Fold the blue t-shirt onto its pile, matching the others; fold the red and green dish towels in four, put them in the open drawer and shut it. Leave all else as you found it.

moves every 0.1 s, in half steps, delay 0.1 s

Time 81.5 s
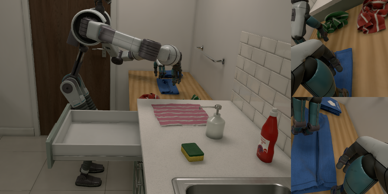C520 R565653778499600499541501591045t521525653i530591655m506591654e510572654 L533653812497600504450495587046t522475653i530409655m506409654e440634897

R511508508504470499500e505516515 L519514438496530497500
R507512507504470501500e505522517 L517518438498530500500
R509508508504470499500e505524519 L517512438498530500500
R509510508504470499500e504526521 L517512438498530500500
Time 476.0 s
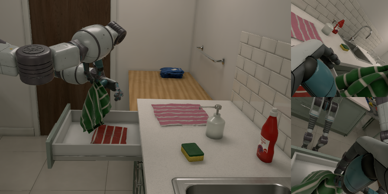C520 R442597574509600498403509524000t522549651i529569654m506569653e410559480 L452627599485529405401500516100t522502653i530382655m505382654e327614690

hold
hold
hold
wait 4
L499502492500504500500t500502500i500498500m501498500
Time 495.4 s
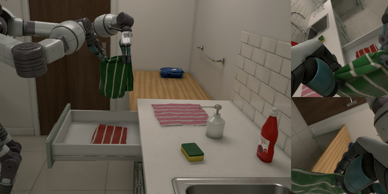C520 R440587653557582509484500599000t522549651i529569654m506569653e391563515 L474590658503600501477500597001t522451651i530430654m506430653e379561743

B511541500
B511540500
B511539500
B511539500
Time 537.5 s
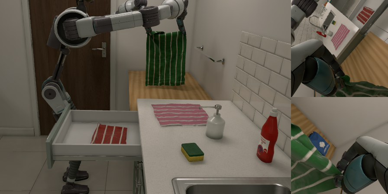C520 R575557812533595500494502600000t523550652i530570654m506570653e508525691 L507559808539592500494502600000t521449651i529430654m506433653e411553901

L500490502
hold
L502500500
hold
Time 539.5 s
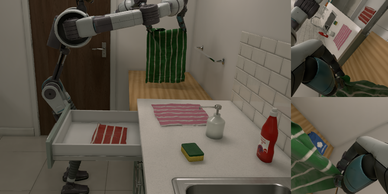C520 R575552813534594500494502600000t523550652i530570654m506570653e507523692 L507554809541591500494502600000t521449651i529430654m506433653e412552900

hold
hold
hold
hold
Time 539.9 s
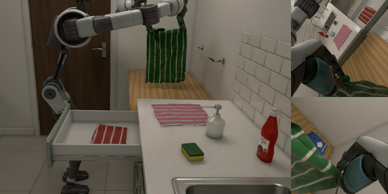C520 R575552813534594500494502600000t523550652i530570654m506570653e507523692 L507554809541591500494502600000t521449651i529430654m506433653e412552900

hold
hold
hold
hold
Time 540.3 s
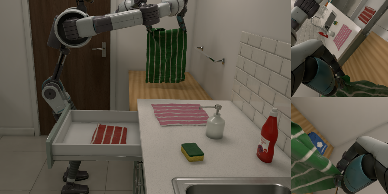C520 R575552813534594500494502600000t523550652i530570654m506570653e507523692 L507554809541591500494502600000t521449651i529430654m506433653e412552900

hold
hold
hold
hold
hold
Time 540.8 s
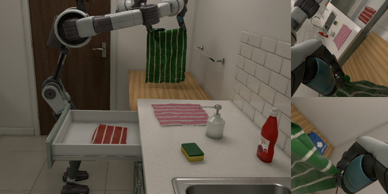C520 R575552813534594500494502600000t523550652i530570654m506570653e507523692 L507554809541591500494502600000t521449651i529430654m506433653e412552900

hold
hold
hold
hold
R498518496 L500508496500500502500
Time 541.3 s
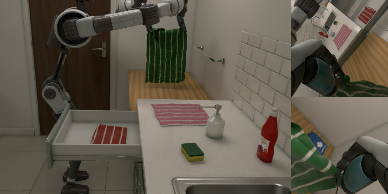C520 R575552813534594500494502600000t523550652i530570654m506570653e507523692 L507554809541591500494502600000t521449651i529430654m506433653e412552900

R498536494 L500518494
R497546492500500502500 L499524492500500504500
R499542490e505516486 L499522492
R497544490500500502500e503514482 L497522492500500504500
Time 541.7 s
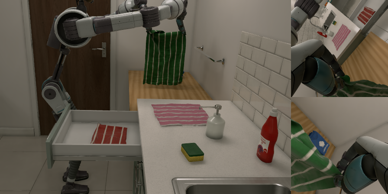C520 R575559812533594500494502600000t523550652i530570654m506570653e508526690 L507558807539592500494502600000t521449651i529430654m506433653e412553900

R495542490500500502500 L497522490
R497542482500500504500 L497526480500500502500
R500540470 L498532470500500504500
R501540462500500504500 L499538464e516508493
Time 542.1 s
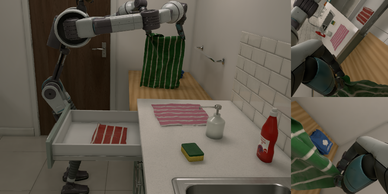C520 R574568809532595500494502600000t523550652i530570654m506570653e509530686 L506563804537593501494502600000t521449651i529430654m506433653e413554900

R499538462500498504500 L501538462500502504500e516508493
R499538464500500504500 L499536464
R498538468500500504500 L500536466498500504500
R500540466500500504500 L500538468
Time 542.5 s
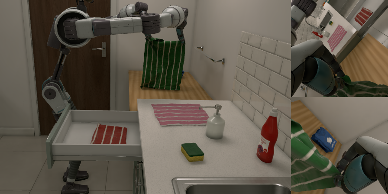C520 R574577801530596501494501600000t523550652i530570654m506570653e509535678 L506571796535594500494502600000t521449651i529430654m506433653e416556898

R500538466500500504500e500516468 L500536466500500504500
R501538462498500504500 L499538462500500504500
R499540460498500504500 L499540458500500504500
R501542458500500506500 L501542458500500504500e523512486
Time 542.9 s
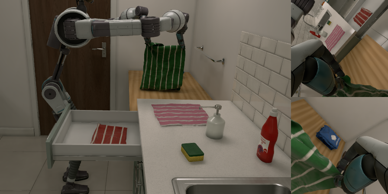C520 R574585793527596500494502600000t523550652i530570654m506570653e509540671 L506580789532595500494502600000t521449651i529430654m506433653e421560896

R501542458500500506500 L501542458498500504500e525510484
R501540458500500504500 L501542458498500504500
R499544460500500504500 L501542460500500506500
R501540458500500504500 L501540460500500504500
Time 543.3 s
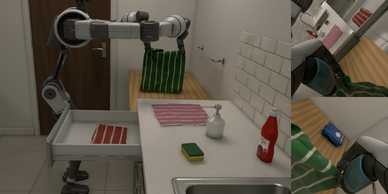C520 R574594784524597500494501600000t523550652i530570654m506570653e508545663 L506589780528596500494502600000t521449651i529430654m506433653e426563892

R501540458498500504500e492516469 L501540458500500504500
R501542458498500504500e492516470 L501542458498500504500
R499540460500500504500e492520470 L501542458498500504500
R501544458500500506500e492524470 L499544460500500504500
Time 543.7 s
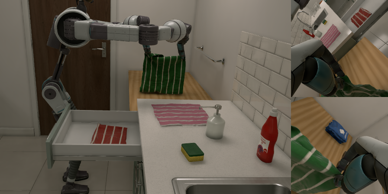C520 R574603775521598500494501600000t523550652i530570654m506570653e507549656 L506598771525597500494501600000t521449651i529430654m506433653e432567888

R501542460 L501540460500500504500
R501542458500500504500 L501540458500500504500
R499540460500500504500 L501540458500500504500
R501540460498500504500 L501542458498500504500
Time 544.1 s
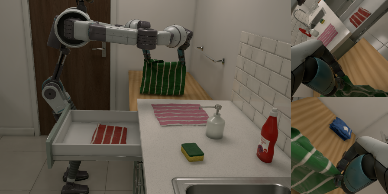C520 R574612767518598501494500600000t523550652i530570654m506570653e505555650 L506607762522598501494501600000t521449651i529430654m506433653e438571883

R501536460498500504500 L501540458498500504500
R501536460500500504500 L501538458500500504500
R501536460500500504500e490514477 L503538458500500504500
R501536460500500504500e490512479 L503540458500500504500
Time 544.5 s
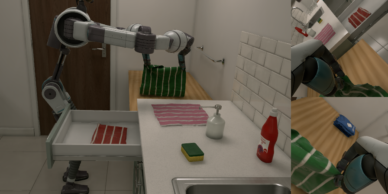C520 R574620758515599500494501600000t523550652i530570654m506570653e502560644 L506615753518598500494501600000t521449651i529430654m506433653e444576877

R501536460500500504500e490514479 L501540458498500504500
R501538460500500506500 L501540458498500504500
R503536462 L501540458500500504500e526516468
R503536460498500504500 L503538456500500504500
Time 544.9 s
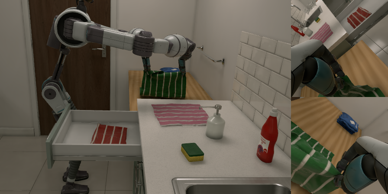C520 R574628750512599501494500600000t523550652i530570654m506570653e500563640 L507624744515599500493501600000t521449651i529430654m506433653e449582870

R501536458498500504500 L503538456500500504500
R501536460500500504500 L501540458498500504500
R501536462500500504500 L501538458498500504500
R501532462 L501536456500500504500
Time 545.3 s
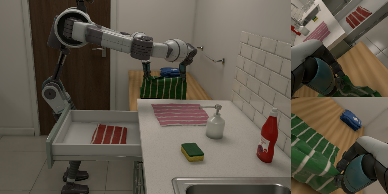C520 R575635741509600500494500600000t523550652i530570654m506570653e498567636 L507632734511599500494501600000t521449651i529430654m506433653e454586863

R501524462498500504500e491504485 L503532454500500504500
R501522462e491502485 L503530454
R503520464500500502500e491506485 L501530454500500502500
R501524462500500504500e491510485 L501530454500500502500
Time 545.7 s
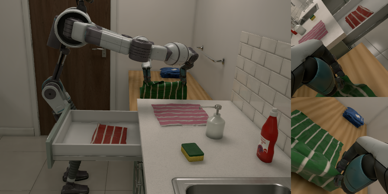C520 R575641733507600500494501600000t523550652i530570654m506570653e496569633 L507639724509600500493500600000t521449651i529430654m506433653e459590854

R501520464 L503528458498500502500
R500512478 L502518472
L499506490500500500500
hold
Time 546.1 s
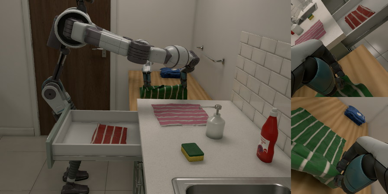C520 R575644727505600500494500600000t523550652i530570654m506570653e494571630 L508644717507600500494500600000t521449651i529430654m506433653e462594847

hold
R500502500
hold
R502502498 L502500500
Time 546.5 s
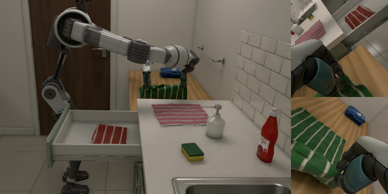C520 R575644727505600500494500600000t523550652i530570654m506570653e494571630 L507644717507600500493500600000t521449651i529430654m506433653e462594847

L502500500
L502500500
R500500500
hold
hold
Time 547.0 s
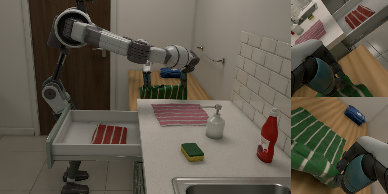C520 R575644727505600500494500600000t523550652i530570654m506570653e494571630 L508644717507600500493500600000t521449651i529430654m506433653e462594847

R499496516502500500500 L497494518
R496492532502500498500 L497488536502500500500e490482529
R495492540502500498500 L497484544504500500500e488476533
R495490538504500496500 L495484544
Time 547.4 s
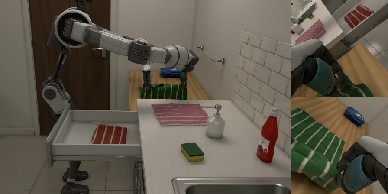C520 R575643731506600501494499600000t523550652i530570654m506570653e495571631 L507643722508600501494499600000t521449651i529430654m506433653e461593850

R495492536 L493486543504500502500
R495494536504500498500 L495488540
R497496540506500498500 L497490544504500500500
R497502544506500496500 L498498552506500502500
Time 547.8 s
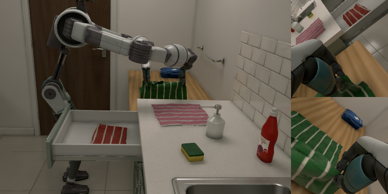C520 R574642739508600504494497600000t523550652i530570654m506570653e496571634 L506640731507600503493497600000t521449651i529430654m506433653e458589857

R495504546506500496500e507504518 L496500554508500501500
R495502546508500495500e507502518 L496500554
R497502546508500495500 L496500552506500500500
R495506544506500498500 L496502552508500501500
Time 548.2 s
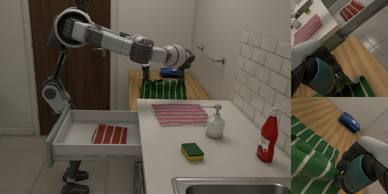C520 R573642749511599509493492599000t523550652i530570654m506570653e497573637 L506639743507599508493493600000t521449651i529430654m506433653e453587864

R497510542506500500500 L495508548508500501500
R499514538508500499500 L497514546508500501500e484488525
R497518538508500501500 L497518544508500501500e484490523
R499516536508500501500 L499516544508500501500e483492521
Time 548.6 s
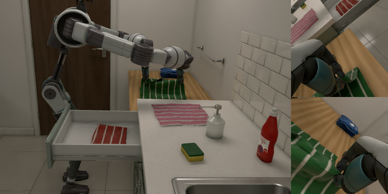C520 R572645758511598513493488599000t523550652i530570654m506570653e499576642 L504642754507599513494487599000t521449651i529430654m506433653e448585870

R499514538508500499500 L497516544508500501500e481494519
R495518538508500499500 L497520546508500501500e481496519
R497516538508500501500 L497518546506500502500e481496519
R499516538506500502500 L497518544506500502500e481496519
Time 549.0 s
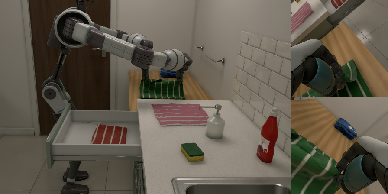C520 R572648767511598519493482598000t523550652i530570654m506570653e499581647 L504645763506598519494482598000t521449651i529430654m506433653e444583874

R499520536508500501500 L497522542508500501500e485496515
R498522532510500501500 L497528540510500501500
R496526530510500503500 L497532540510498503500
R498524530508500501500 L497532538510498503500
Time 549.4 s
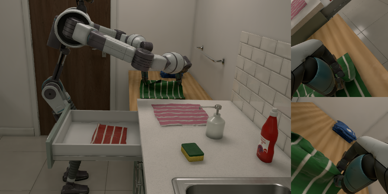C520 R571652775509596525494476597000t523550652i530570654m506570653e500586652 L503651773505597524494476597000t521449651i529430654m506433653e441583878

R498524530508500501500 L499532538510500501500
R496524530510498503500e496526526 L497532538510500501500
R498524524510498503500 L496530534510500501500
R498522522510500503500 L498528528510500501500
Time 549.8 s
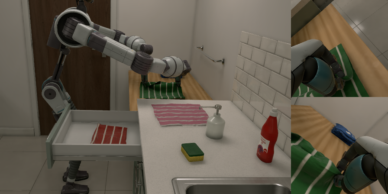C520 R571657781506595531493469595000t523550652i530570654m506570653e499592657 L502657781503595531494469595000t521449651i529430654m506433653e438583879

R497524518508500503500 L498530526510498503500
R499520518508498503500 L500528524508498503500
R499510512506498504500 L499516514
L498506506502500500500
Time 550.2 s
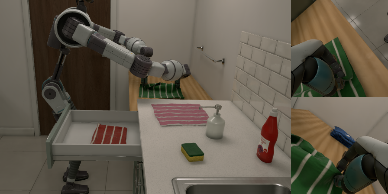C520 R570661785503593537494463593000t523550651i530570654m506570653e498598662 L502663787501593537494463593000t521449651i529430654m506433653e437584880

hold
hold
R500502500
hold
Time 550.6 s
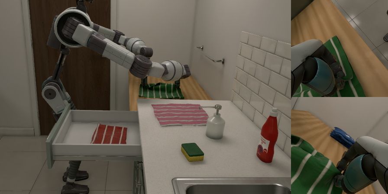C520 R570661785503593538494462592000t523550651i530570654m506570653e497599663 L502663787501593537494463593000t521449651i529430654m506433653e437584880

hold
hold
hold
R499500510502500500500 L499500510502500500500
R499502520504500500500 L499502520506500500500
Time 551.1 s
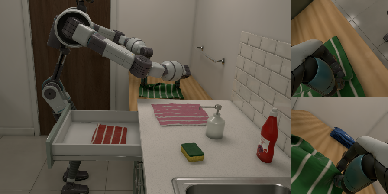C520 R570661786503593538494462592000t523550651i530570654m506570653e497599663 L502663787501593538494463593000t521449651i529430654m506433653e437584880

R498502524506500500500 L498502526506500500500
R500502524506500500500 L498502524506500500500
R500502522506500500500 L498502524506500500500
R500502522506500500500 L498502522506500502500
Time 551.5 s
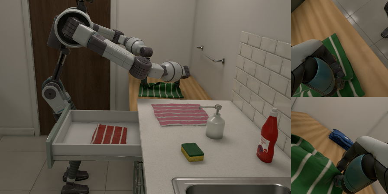C520 R570662791503591542494459591000t523550651i530570654m506570653e497602666 L501664793502591542494458591000t521449651i529430654m506433653e436584881

R499502512 L497500514
L498500504502500500500e502492502
L500500500
hold
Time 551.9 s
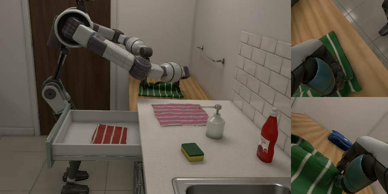C520 R570662793503590544494457590000t523550651i530570654m506570653e496604669 L501664796501590544494456590000t521449651i529430654m506433653e435582882

hold
hold
R500500502
R500498502
R500498502
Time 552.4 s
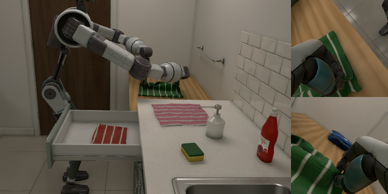C520 R570662793503590544494457590000t523550651i530570654m506570653e496604669 L501664796501590544494456590000t521449651i529430654m506433653e435582882

hold
hold
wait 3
R501486490498500500500e507482485 L501484490492500499500
R503474480494500498500 L503468482482500499500
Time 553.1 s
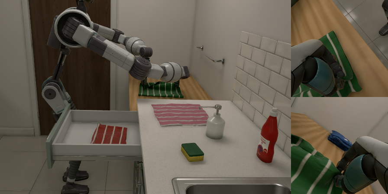C520 R570662794503590544494457590000t523550651i530570654m506570653e496604669 L501664795501590544494456590000t521449651i529430654m506433653e435582882

R504464474492502499500 L502460478478502498500
R500468476490502499500 L500462476478502498500
R502470474490500499500 L500464478478500500500
R502468476490500499500 L502462478478500500500
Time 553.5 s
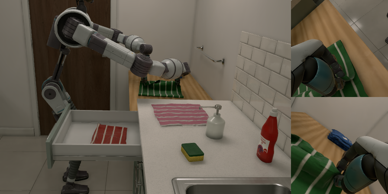C520 R570656788504592538494462592000t523550651i530570654m506570653e499597663 L501657790503595531494470595000t521449651i529430654m506433653e432582885

R504468470490500499500 L504462470476500498500
R504466466488500499500 L503462464478500498500
R501468462488500499500e508452471 L501460462478500500500e496498502
R501466464488500497500 L503460462478500500500
